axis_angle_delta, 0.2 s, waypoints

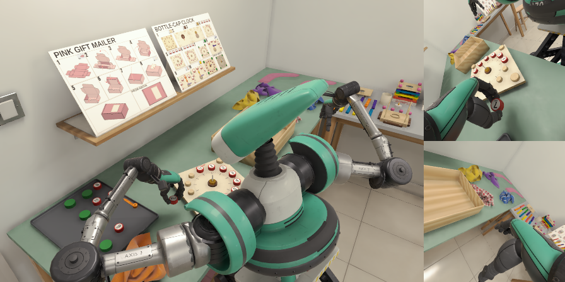R 223 -587 207, 1 2 -100, 65 -76 -1, 96, tips 15 -12 123, 21 106 124, 4 106 125, -13 107 122, -28 104 102. L 393 123 95, -1 0 -100, -1 100 0, 22, tips 15 -29 124, 24 -66 126, 6 -66 125, -10 -43 56, -22 -42 51. Base. Camera -239 528 824, 61 -57 -55, -68 -73 1

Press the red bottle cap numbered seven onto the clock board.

right position: 0.0 0.0 0.0; thumb: 0.0 0.0 0.0
left position: -1.9 -4.4 0.1; rotation: -0.02 0.03 -1.00 18.5; gripper: 0.7; thumb: 0.3 -2.5 -0.9; index: -0.2 1.3 -0.4; middle: 0.0 1.2 -0.5; ring: 0.0 0.0 0.0; little: 0.1 0.1 0.1
